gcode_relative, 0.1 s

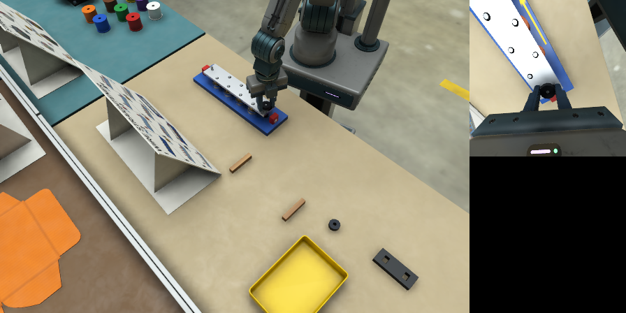R 386 -10 66, 0 1 -100, -77 63 1, 30. Base. Camera 1035 323 883, -45 -32 -83, -53 85 -4

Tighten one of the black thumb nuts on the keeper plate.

G91 G1 X0.0 Y0.0 Z0.0 A0.0 B0.0 C0.0 S0.4
